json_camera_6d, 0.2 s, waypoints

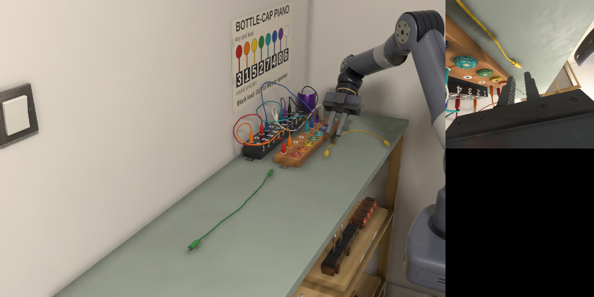R 339 -51 1572, -34 90 -26, 86 18 -48, 21. Base. Camera 1467, -2 -92 -40
{"arm": {"position": [0.339, -0.051, 1.572], "rotation": [0.388, 0.386, 0.837, 0.858, 0.181, -0.481], "gripper": 0.021}, "base": [0.000, 0.000, 0.000]}

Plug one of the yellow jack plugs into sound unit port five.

{"arm": {"position": [0.325, -0.026, 1.570], "rotation": [0.304, 0.429, 0.851, 0.908, 0.139, -0.395], "gripper": 0.021}, "base": [0.000, 0.000, 0.000]}
